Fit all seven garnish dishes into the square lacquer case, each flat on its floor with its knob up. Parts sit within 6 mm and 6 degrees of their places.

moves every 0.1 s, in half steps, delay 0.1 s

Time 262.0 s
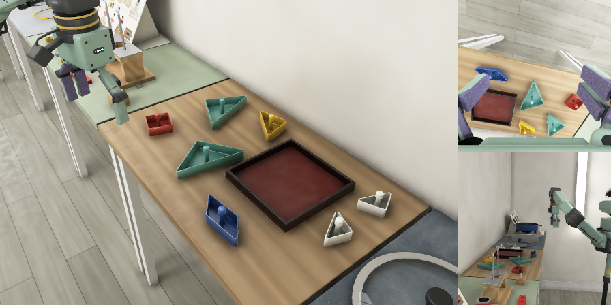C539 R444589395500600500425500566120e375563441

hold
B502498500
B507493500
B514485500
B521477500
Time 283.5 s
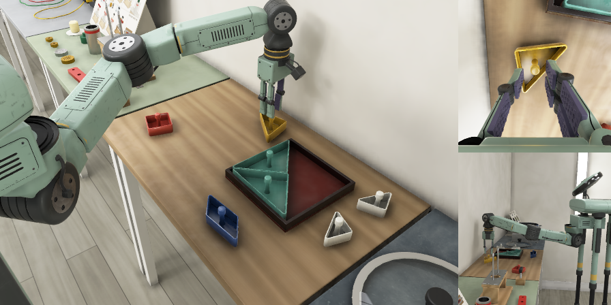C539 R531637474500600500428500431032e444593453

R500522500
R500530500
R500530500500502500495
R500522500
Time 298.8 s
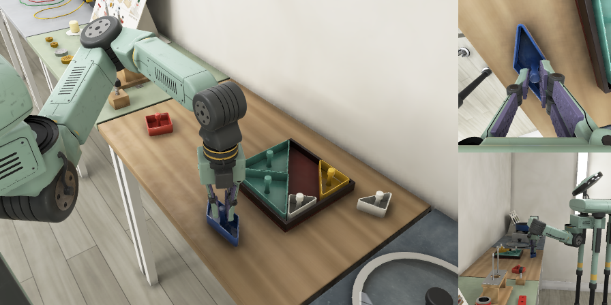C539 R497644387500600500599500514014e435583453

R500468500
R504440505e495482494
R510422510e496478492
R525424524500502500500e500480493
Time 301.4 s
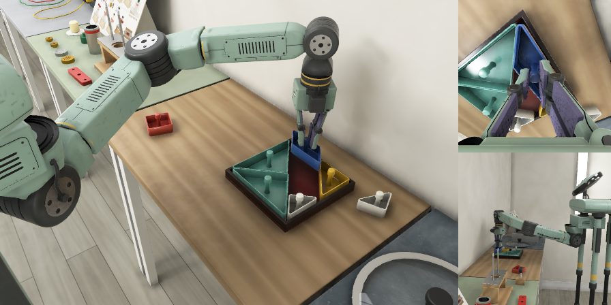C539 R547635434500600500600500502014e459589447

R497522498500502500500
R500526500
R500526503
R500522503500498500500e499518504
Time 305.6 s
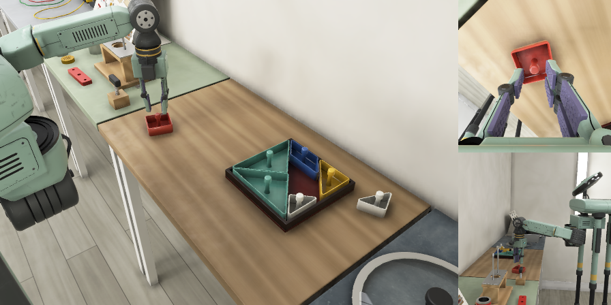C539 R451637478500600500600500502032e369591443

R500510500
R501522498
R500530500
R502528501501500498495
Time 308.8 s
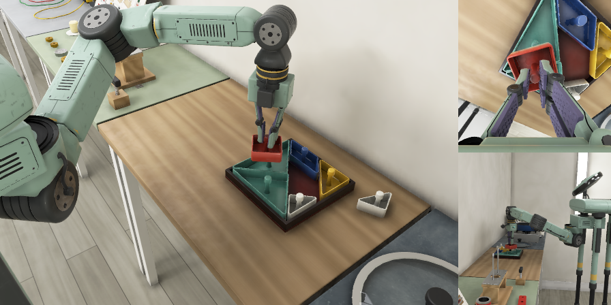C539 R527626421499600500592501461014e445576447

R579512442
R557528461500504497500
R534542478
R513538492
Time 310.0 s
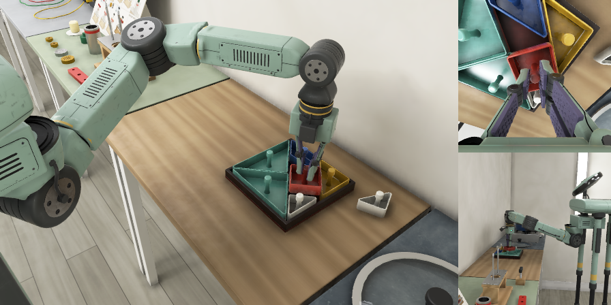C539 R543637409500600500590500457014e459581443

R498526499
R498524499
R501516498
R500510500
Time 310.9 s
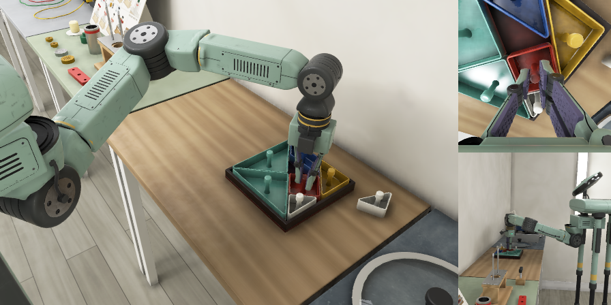C539 R543643409500600500590500457014e459584444

hold
hold
hold
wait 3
R500486500500500500508
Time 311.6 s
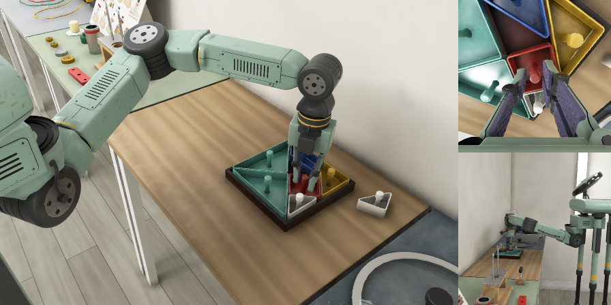C539 R543643409500600500590500457024e459584444

R500470500
R507450498
R519446495
R542460487500498500500
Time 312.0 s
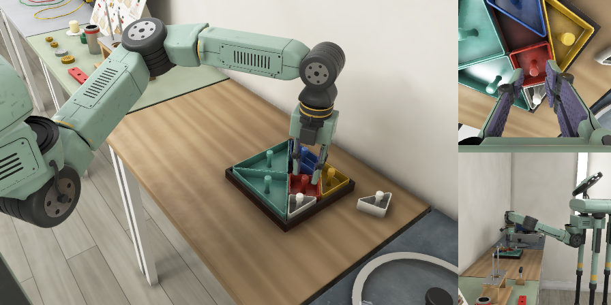C539 R544634408500600500590500457032e460580442

R566482480500496500500
R591496473500494500500
R603500470500494500500
R608502467500494500500
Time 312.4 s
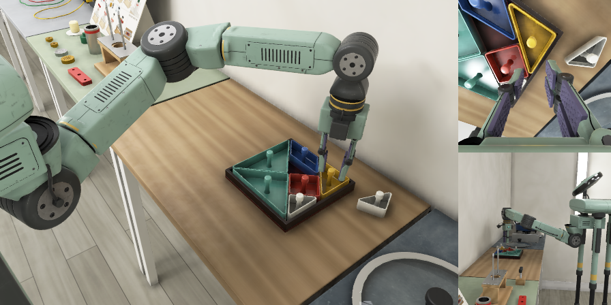C539 R561631403500600499592500461032e476581431

R605504467501492498500
R588514474
R565524481501496498500
R540528490
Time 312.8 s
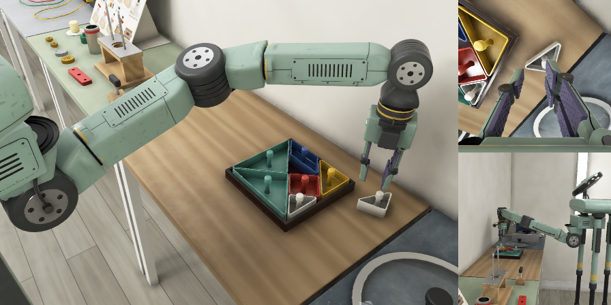C539 R579634397499600499593501464032e492586414

R518526496
R504514501
hold
R502502501501500498500
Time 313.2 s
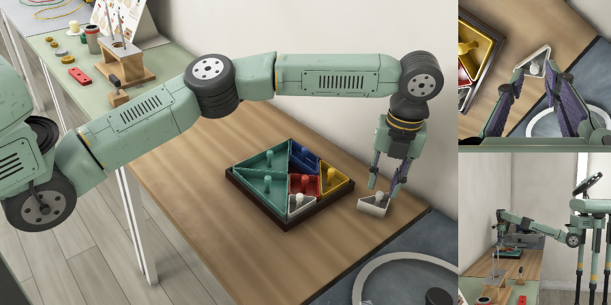C539 R581637397500600500594500465032e493588412

hold
R500502500
R500510500
R500520500
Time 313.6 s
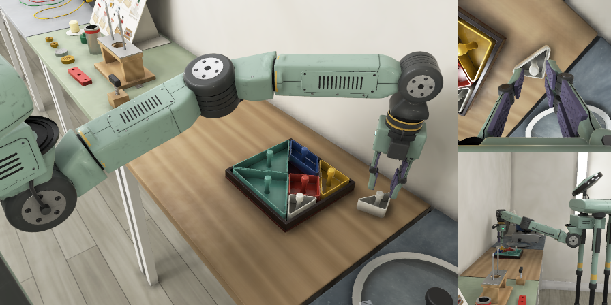C539 R581638397500600500594500465032e493588413

R500530500
R500530500500500500495
R500524500
R500514500500500500469
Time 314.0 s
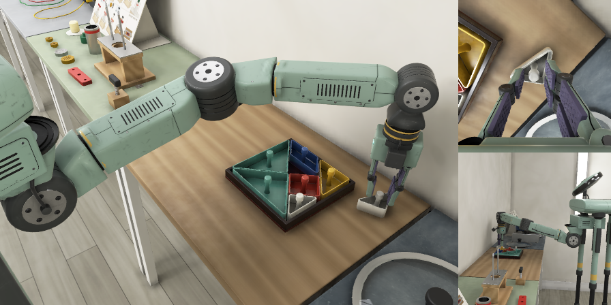C539 R581644397500600500594500465027e493590414

R500508500
hold
hold
hold
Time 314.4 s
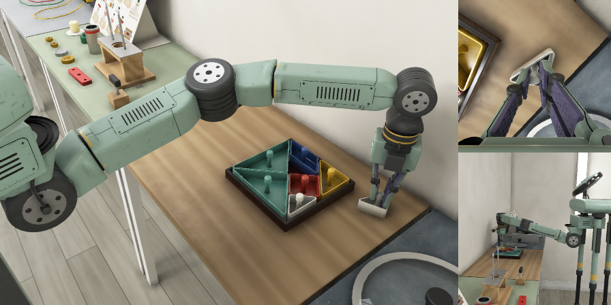C539 R581644397500600500594500465014e493591414

R500486500
R500468500
R496440502500504500500
R487420508500510500500
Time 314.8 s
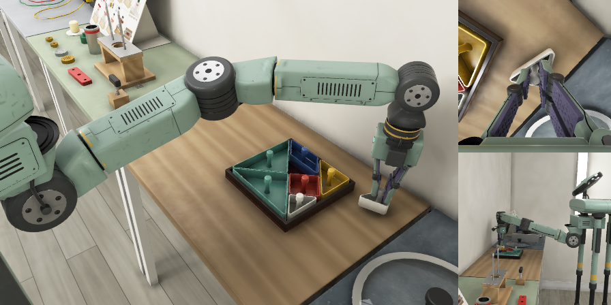C539 R581640397500600500594500465013e493590414

R467422523500528500500
R447440537500548500500
R423468555500568500500
R406488564499580502500
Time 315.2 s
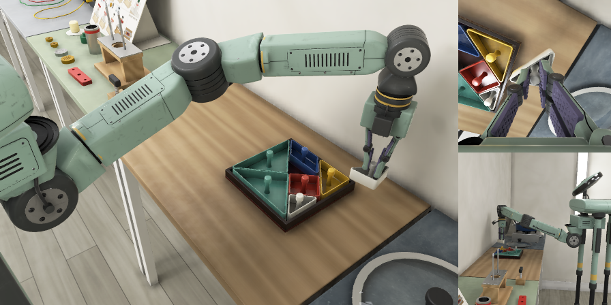C539 R571626404501600501577500437013e484581422

R396498571499586502500
R397500570499588502500
R407504563499580502500
R418514555500572503500
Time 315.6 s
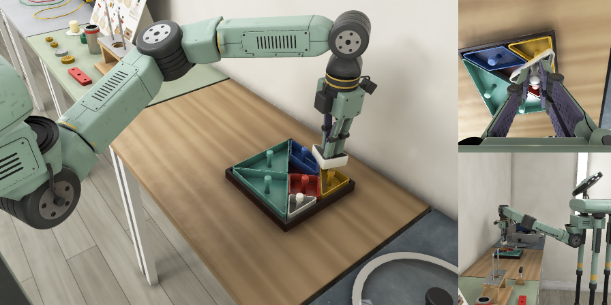C539 R551626418501600500528500404013e464581440

R443530539500552503500
R467544523500532503500
R486540509499516502500e489530517
R495530504
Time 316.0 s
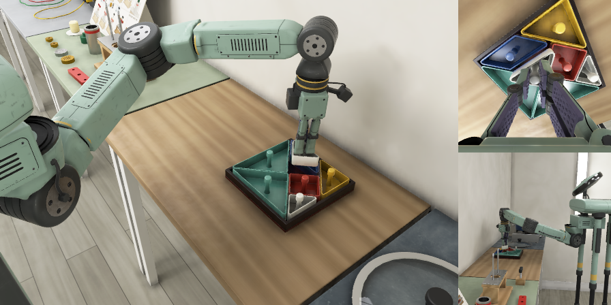C539 R542633424500600500501500400013e456586447

R500514500500500500500
R501506498
hold
hold
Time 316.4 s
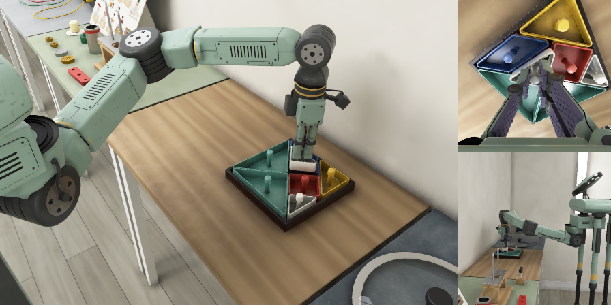C539 R542635424500600500501500400013e456587447

R498506499
R498514499500498500500
R498522499
R500526500
R500528500
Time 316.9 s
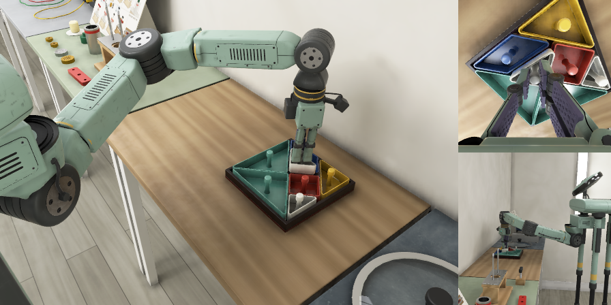C539 R542638424500600500502500400013e456589448

R500526500
R500516500
R499510502
hold
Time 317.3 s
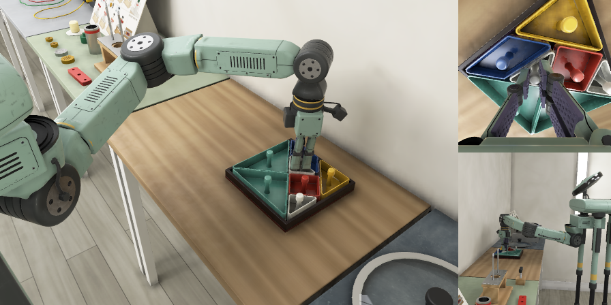C539 R542643424500600500502500400013e456591449

R500502500
hold
hold
R500500500500500500510
hold
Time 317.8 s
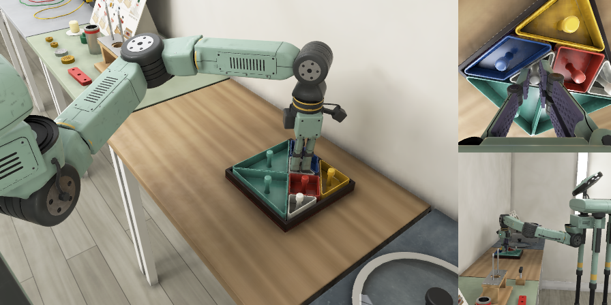C539 R542643424500600500502500400013e456591449

hold
hold
hold
hold
R500486500500500500508
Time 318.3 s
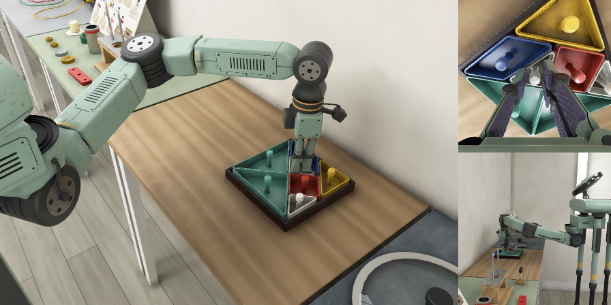C539 R542643424500600500502500400024e456591449

R498468499
R497440498
R490418493
R475406481
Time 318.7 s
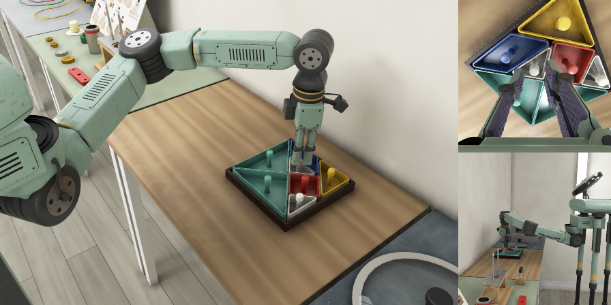C539 R541632423500600500502500400032e455586447

R454410468
R432426451
R418450440
R416474439
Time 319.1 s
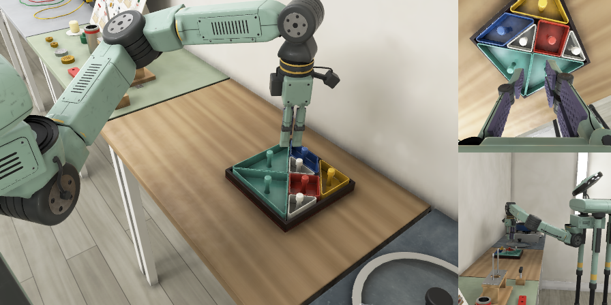C539 R528617414501600501502501400032e447577447

R421492445
R445502460
R467502475
R486500489
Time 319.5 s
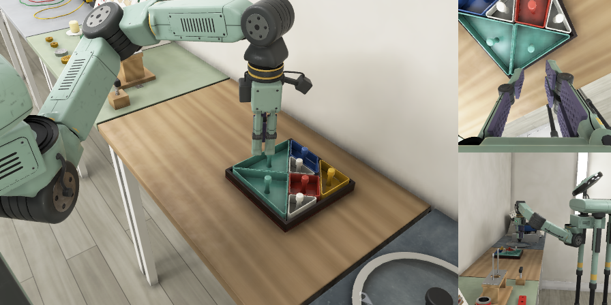C539 R516616405501600501502501400032e439575449

hold
hold
R500502500
hold
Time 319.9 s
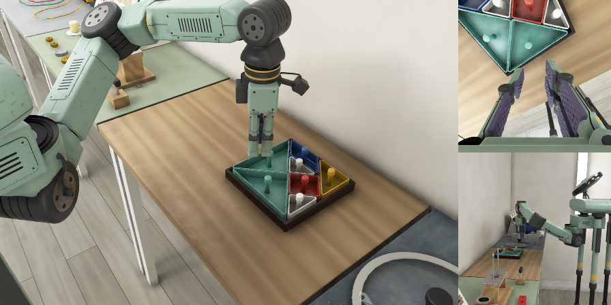C539 R516616405500600500502500400032e439575449

hold
hold
hold
hold
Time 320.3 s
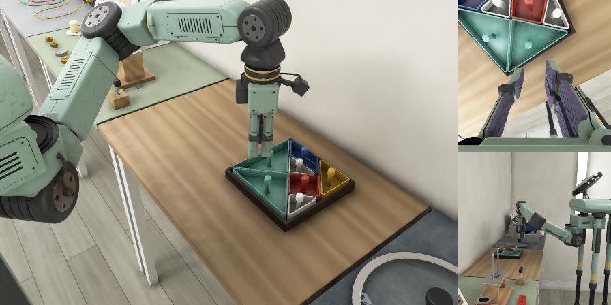C539 R516616405500600500502500400032e439575449

hold
hold
hold
hold
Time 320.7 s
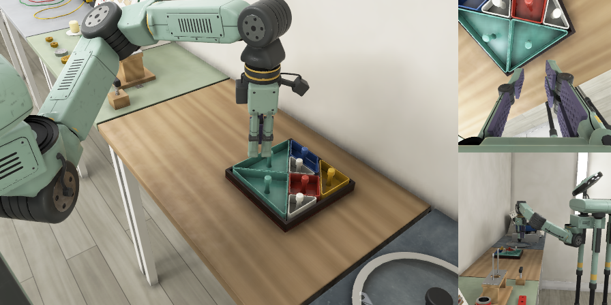C539 R516616405500600500502500400032e439575449

done
